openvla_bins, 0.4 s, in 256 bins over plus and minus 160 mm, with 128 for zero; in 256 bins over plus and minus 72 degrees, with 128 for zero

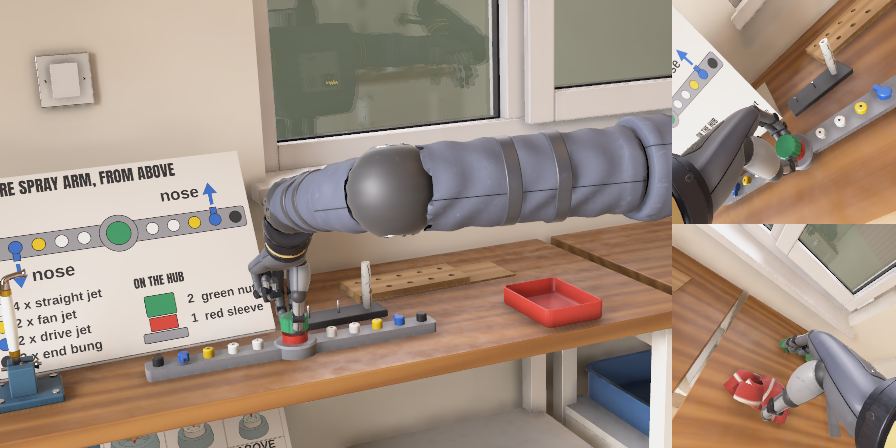R 675 -149 1514, 6 97 24, -18 -23 96, 96, tips 15 -12 123, 21 106 124, 4 106 125, -13 107 122, -28 104 102. L -63 139 1366, 5 97 25, 29 22 -93, 32, tips 16 -23 124, 24 -71 125, 6 -70 125, -10 -43 56, -22 -42 51. Base. Camera 1314, -6 -97 -24

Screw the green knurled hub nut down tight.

128 128 128 128 128 128 255 128 128 128 128 128 128 128 128 128 128 128 128 128 128 128 128 128 128 130 175 140 46 128 128 128 128 128 128 128 128 128 128 128 128 128 128 128 128 128 128
